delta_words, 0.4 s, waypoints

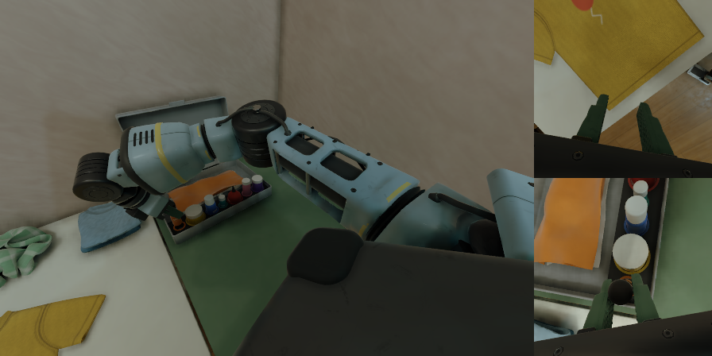R -257 401 374, 24 88 41, 85 1 -52, 23. L -412 320 -152, -16 98 13, 94 20 -28, 37. Base. Head -53 37. Camera 1266, 0 60 80, 100 0 0

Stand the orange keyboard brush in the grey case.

R down 8 close 22 L right 0 B500500500 E500500
